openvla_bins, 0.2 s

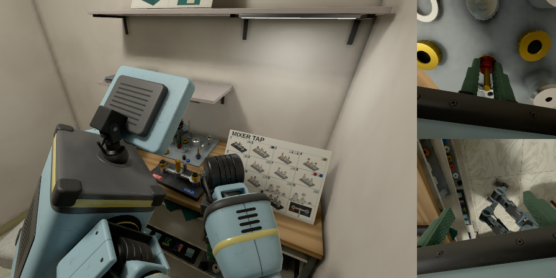R 27 247 508, -2 86 51, -30 48 -83, 110. L -183 31 1221, -1 86 52, 85 -26 46, 21. Base. Camera 687, 1 -86 -51

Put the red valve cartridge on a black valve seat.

128 128 128 128 128 128 255 128 128 128 128 128 128 25 128 128 128
